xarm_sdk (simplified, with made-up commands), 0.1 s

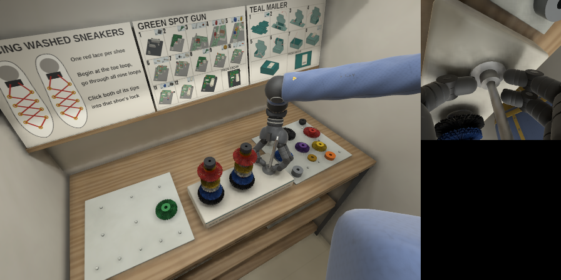R 641 -2 871, -46 -2 -89, -47 -85 25, 32, tips 0 -30 159, 15 25 160, -15 25 159. Base. Camera 65 141 1542, 72 13 -68, 15 -99 -2
arm.set_servo_cartesian([640.7, -2.2, 871.5, 164.0, 22.3, -35.0])
arm.set_gripper_position(181)
arm.move_thumb(0.0, -29.8, 158.5)
arm.move_index(15.2, 25.3, 160.1)
arm.move_middle(-15.2, 24.9, 159.5)
base.move(0.0, 0.0, 0.0)

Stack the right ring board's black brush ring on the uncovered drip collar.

arm.set_servo_cartesian([640.7, -2.1, 871.4, 164.0, 22.3, -35.0])
arm.set_gripper_position(205)
arm.move_thumb(0.0, -31.6, 158.6)
arm.move_index(15.2, 29.1, 160.1)
arm.move_middle(-15.2, 28.9, 160.5)
